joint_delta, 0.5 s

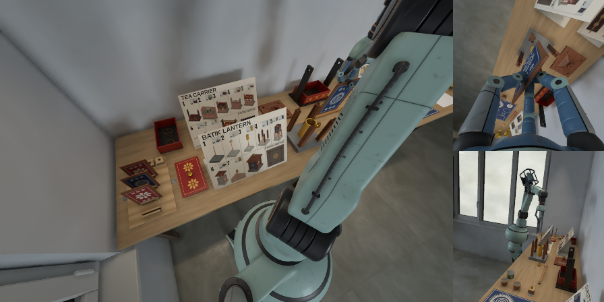R joints 65 22 78 3 78 -53, 232 -477 1202, -2 -2 -100, 98 -21 -2, 2, tips 0 -11 147, 7 5 145, -5 5 146. Torso joints 311. Base. Head -32 57. Camera 29 172 1550, 46 -29 -84, -53 -85 0

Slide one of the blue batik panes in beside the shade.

R515558466492503484498t500511495i491494494m510493493 B500500500 E500500
